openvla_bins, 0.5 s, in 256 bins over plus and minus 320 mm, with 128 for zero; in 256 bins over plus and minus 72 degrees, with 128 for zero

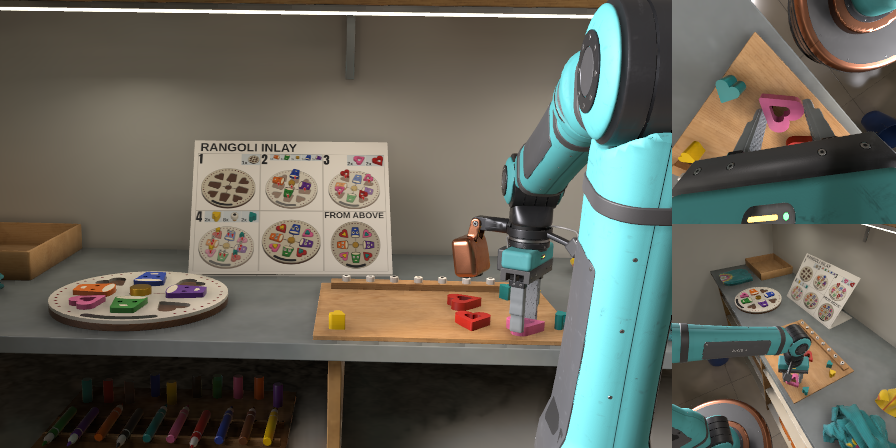R 301 153 1209, -2 98 19, -55 15 -82, 51. Camera 404, 2 -98 -19

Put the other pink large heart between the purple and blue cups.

115 115 131 127 142 131 97
